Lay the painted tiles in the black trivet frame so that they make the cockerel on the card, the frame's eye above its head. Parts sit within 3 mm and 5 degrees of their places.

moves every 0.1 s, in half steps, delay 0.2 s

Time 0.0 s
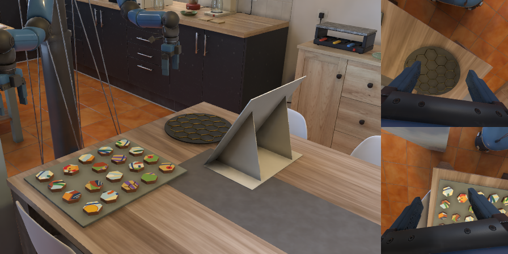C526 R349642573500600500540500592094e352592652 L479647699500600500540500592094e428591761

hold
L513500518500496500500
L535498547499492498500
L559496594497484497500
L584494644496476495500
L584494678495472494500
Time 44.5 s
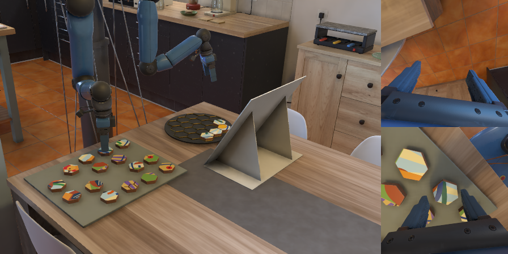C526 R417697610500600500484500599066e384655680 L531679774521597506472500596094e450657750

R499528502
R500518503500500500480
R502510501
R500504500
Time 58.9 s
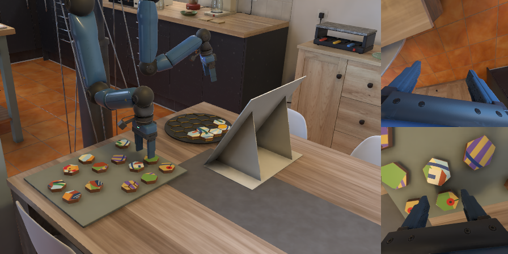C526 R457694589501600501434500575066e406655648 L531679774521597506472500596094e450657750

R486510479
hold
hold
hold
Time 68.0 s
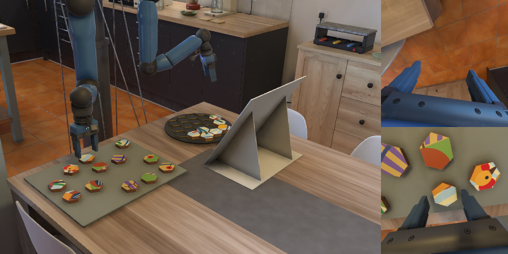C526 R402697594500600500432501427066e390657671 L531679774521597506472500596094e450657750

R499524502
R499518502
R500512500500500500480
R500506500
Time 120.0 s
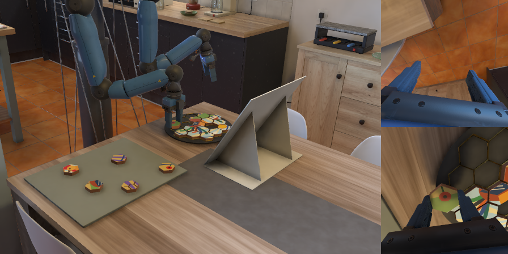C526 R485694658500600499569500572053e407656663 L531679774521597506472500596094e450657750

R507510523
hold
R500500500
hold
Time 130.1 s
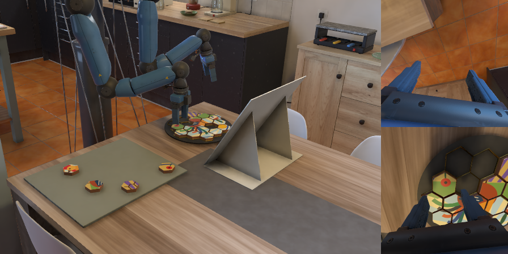C526 R490692662501600501547499588066e413654664 L531679774521597506472500596094e450657750

R459500380497476500500
R457500379499476502500
R456500380499478502500
R459500380497478500500
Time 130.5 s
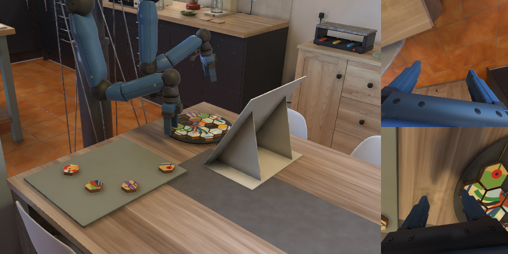C526 R481692635501600501531499595066e408656659 L531679774521597506472500596094e450657750

R459502380497478500500
R459502380497478500500
R459500380497476500500
R459500380497476500500
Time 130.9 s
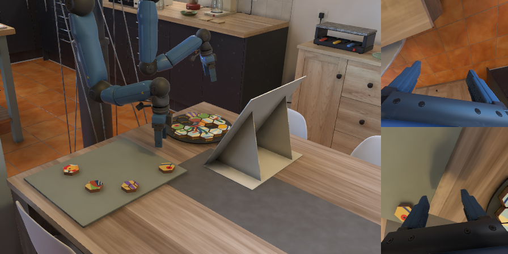C526 R471693610501600501515499599066e407655654 L531679774521597506472500596094e450657750

R458500377497478500500
R457500379499478502500
R457500379499476502500
R459502380497476500500
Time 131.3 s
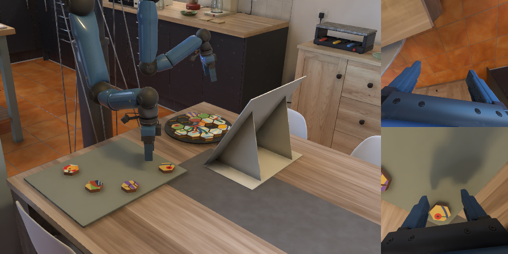C526 R462693583501600501497499600066e410653643 L531679774521597506472500596094e450657750

R461506387497480500500
R465510398497482500500
R473514421497486500500
R483514447499490502500
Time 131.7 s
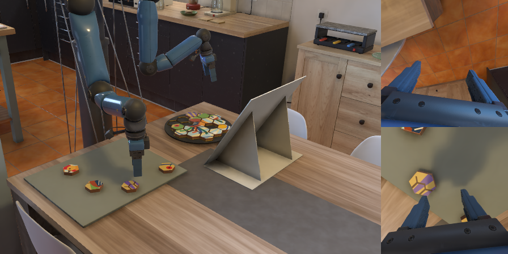C526 R453694559501600501481499598066e413647628 L531679774521597506472500596094e450657750

R492508474
R499502492498498499500
R500500500
hold
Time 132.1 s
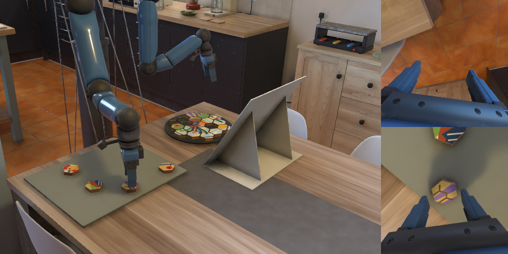C526 R450696549500600501474499597066e414643620 L531679774521597506472500596094e450657750

R500502500
R497518500
R497532500
R497528500
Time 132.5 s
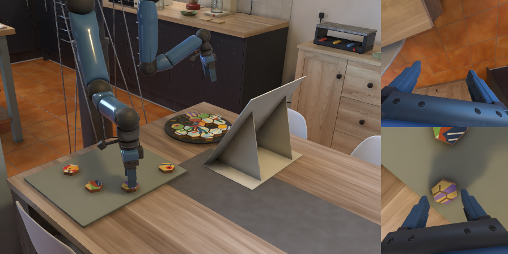C526 R450697549501600500474500597066e413643620 L531679774521597506472500596094e450657750

R499516502500500500480
R500508500
R500504500
hold
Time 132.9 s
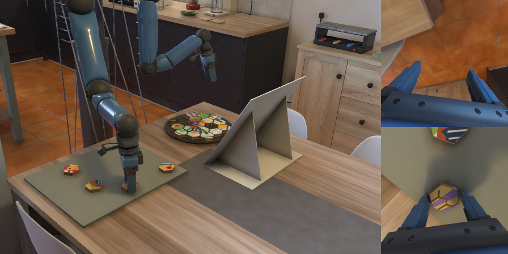C526 R449703549500600501474500597066e413643620 L531679774521597506472500596094e450657750

hold
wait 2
R500478503500500500490
R503458510
R510456530
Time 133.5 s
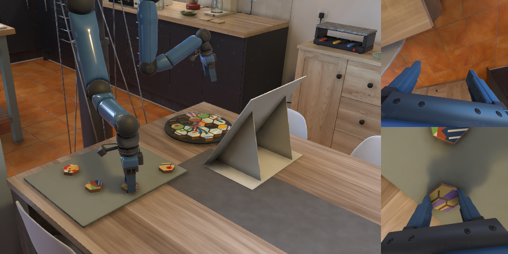C526 R449703549500600500474500597053e413643620 L531679774521597506472500596094e450657750

R519468557
R527478586
R534486607
R537490616
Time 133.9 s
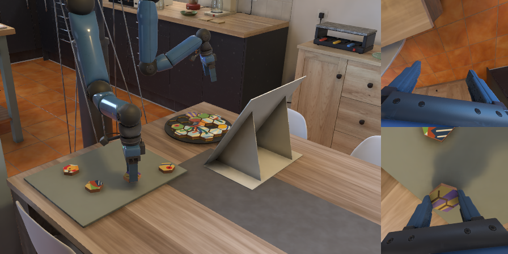C526 R451695556501600500474500597053e413646625 L531679774521597506472500596094e450657750

R539492620
R539496620
R537500622500498500500
R537500622
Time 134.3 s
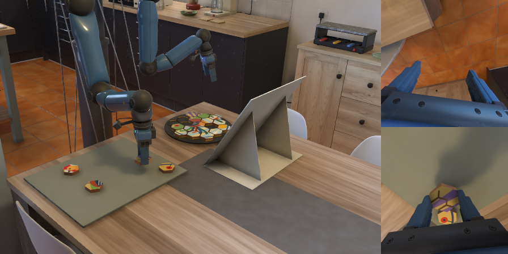C526 R459692581500600500474500597053e410652641 L531679774521597506472500596094e450657750

R539500620
R539500620
R539500620
R540500622
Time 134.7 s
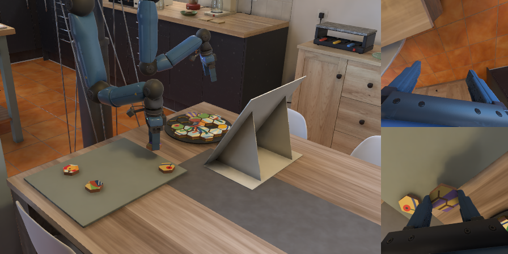C526 R467692607500600499473501596053e406655653 L531679774521597506472500596094e450657750

R540500622503498500500
R540500622
R539500620
R539500620
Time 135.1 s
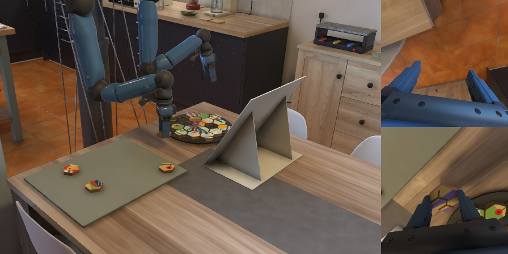C526 R476692634500600499473501596053e404656660 L531679774521597506472500596094e450657750

R540500622
R542502623
R540506622
R538508615
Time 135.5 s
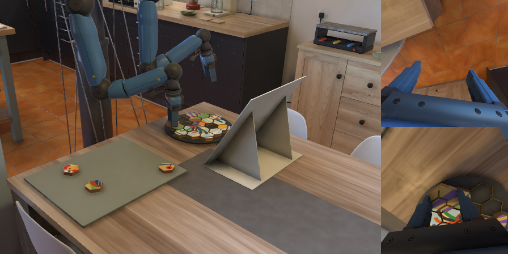C526 R484692660500600499473501596053e407656663 L531679774521597506472500596094e450657750

R534510604
R526512578
R518514552
R509510527
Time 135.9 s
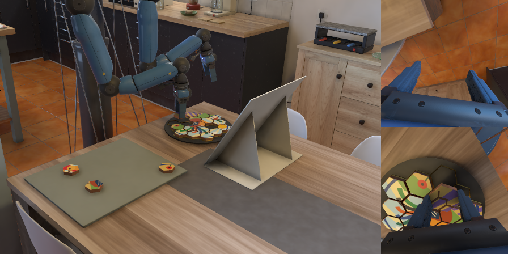C526 R492694685500600499473501596053e416654669 L531679774521597506472500596094e450657750

R503502510501498498500
hold
hold
R503518500
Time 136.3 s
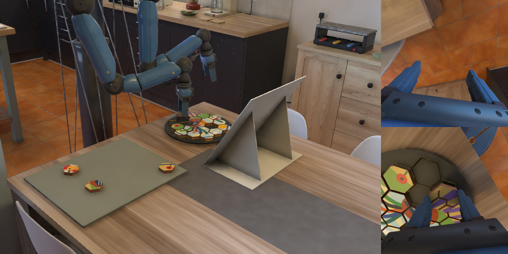C526 R494696692500600500472500596053e418653671 L531679774521597506472500596094e450657750

R504534498
R502530497
R500518500500498500513
R500508500
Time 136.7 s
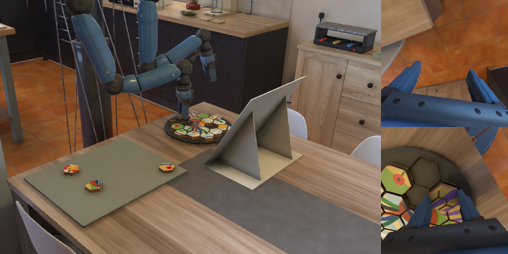C526 R494700692500600500472500596053e418653671 L531679774521597506472500596094e450657750

hold
hold
hold
hold
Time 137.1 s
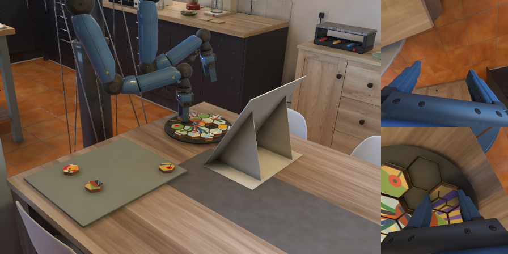C526 R495702691500600500471500596055e418653671 L531679774521597506472500596094e450657750

hold
hold
R498478499
R499456492
R496458466500502500500
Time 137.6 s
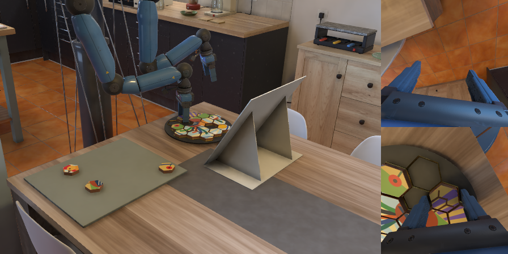C526 R495702691500600500471500596066e418653671 L531679774521597506472500596094e450657750

R490470437
R486482406500504500500
R485488385500504500500
R484494374500504500500
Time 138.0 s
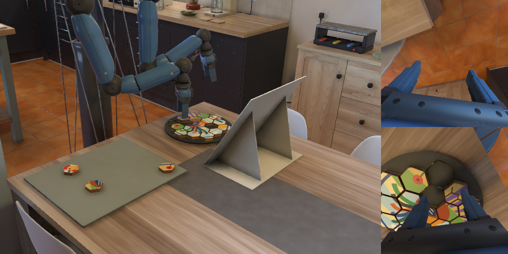C526 R493693682501600500472500596066e417653669 L531679775521597506472500596094e450657750

R483500371499504502500
R483502371499504502500
R484500369497504500500
R483500368497504500500
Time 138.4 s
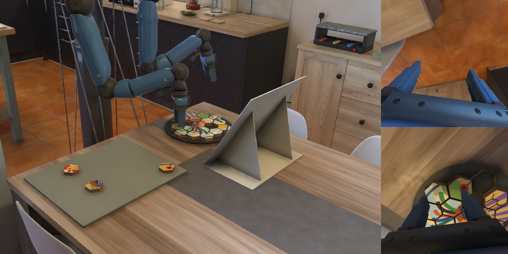C526 R490692654500600501475499597066e413655662 L531679774521597506472500596094e450657750

R483500368497504500500
R484500367498504499500
R483500368500504500500
R484502369499504502500
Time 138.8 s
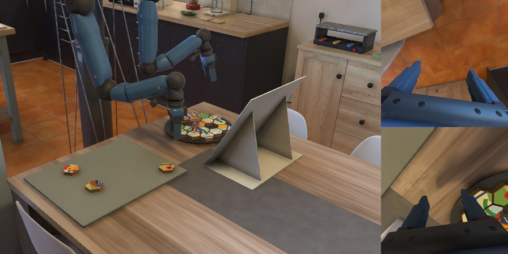C526 R486692625500600501478499598066e414654656 L531679774521597506472500596094e450657750

R484504369497504500500
R485508375497504500500
R485510388497504500500
R489514416
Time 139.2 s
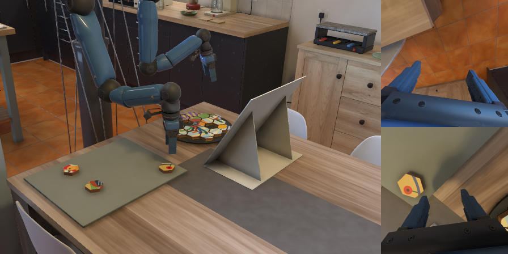C526 R482693597500600501481499598066e419651645 L531679774521597506472500596094e450657750

R494514445
R498508473
R500502490
R501500498500502500500
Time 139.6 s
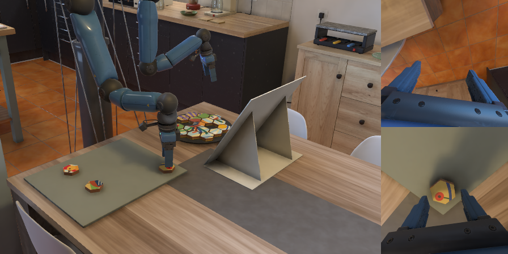C526 R480696581500600500483500598066e422647635 L531679774521597506472500596094e450657750

hold
hold
R498518503
R496536505500502500500
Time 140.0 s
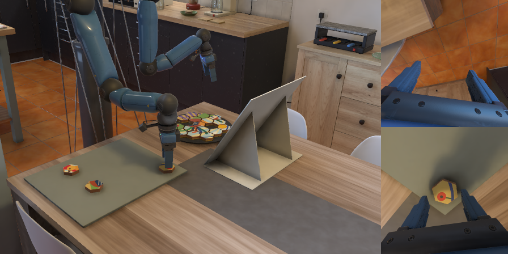C526 R480696580500600501483499599066e422647635 L531679774521597506472500596094e450657750

R498532503
R500518500498500499480
R500510500
R500506500500500500500
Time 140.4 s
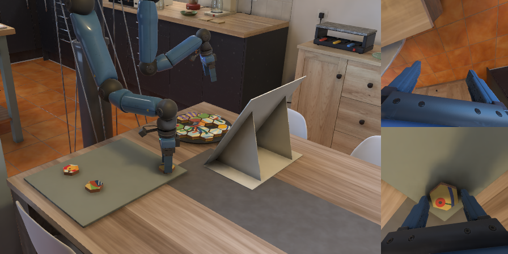C526 R480702581500600500484500599066e422647635 L531679774521597506472500596094e450657750

hold
hold
hold
hold
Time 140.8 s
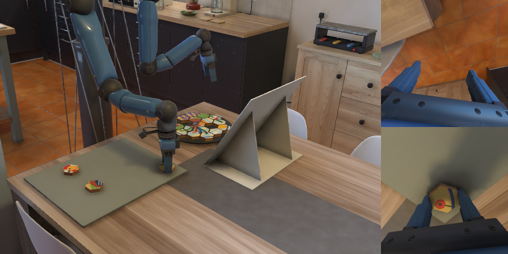C526 R480703581500600500484500599053e421647635 L531679774521597506472500596094e450657750

R500476503500500500490
R500456510500498500500
R501458531500490500500
R502468557500480500500
R504478584500472500500
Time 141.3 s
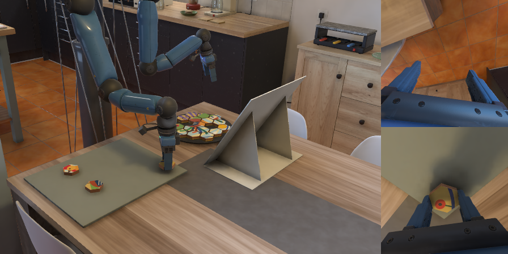C526 R480698582501600500484500599053e421647636 L531679774521597506472500596094e450657750

R504486604502466501500
R503490614502462501500
R505492618500460500500
R505496618500460500500
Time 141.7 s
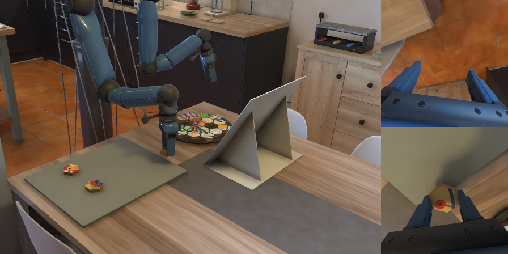C526 R481693599500600500464500593053e417651645 L531679774521597506472500596094e450657750

R505500618502460501500
R505500618503460500500
R505500618501460498500
R505502618500460500500
